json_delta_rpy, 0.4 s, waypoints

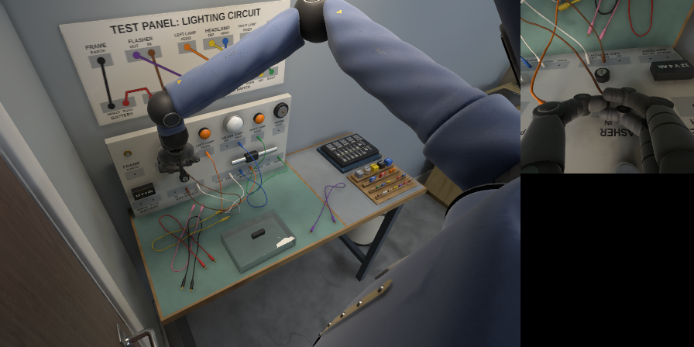R 901 -27 215, 51 -16 -85, 31 95 1, 0, tips 0 -12 160, 15 3 159, -15 -2 156. Base. Camera 110 247 912, 57 -47 -68, -62 -79 3

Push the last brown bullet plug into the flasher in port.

{"arm": {"position": {"x": 0.1, "y": 0.8, "z": 1.0}, "rotation": {"roll": 0.0, "pitch": -0.1, "yaw": 0.2}, "grip": 0.10, "thumb": {"thumb_x": 0.0, "thumb_y": -8.7, "thumb_z": -1.0}, "index": {"index_x": 0.0, "index_y": 17.6, "index_z": 1.3}, "middle": {"middle_x": 0.0, "middle_y": 19.0, "middle_z": 4.4}}}
